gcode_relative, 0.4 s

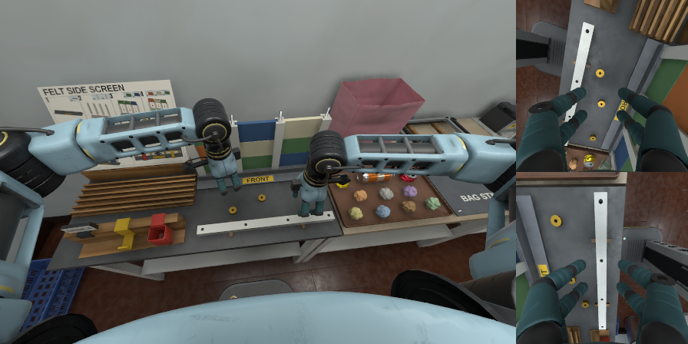R 347 -168 167, 0 0 -100, -100 0 0, 42, tips 18 -29 131, 19 29 131, -19 29 131, -19 -29 131. L 420 52 205, 1 1 -100, 96 28 1, 42, tips 19 29 131, 19 -29 131, -19 -30 131, -19 30 132. Base. Head -6 55. Camera 126 -8 659, 57 -6 -82, -11 -99 0

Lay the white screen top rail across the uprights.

T1 G91 G1 X0.6 Y-31.8 Z-52.2
T2 G91 G1 X-42.4 Y24.7 Z-71.7 A-0.1 B0.2 C-9.5 S42.5
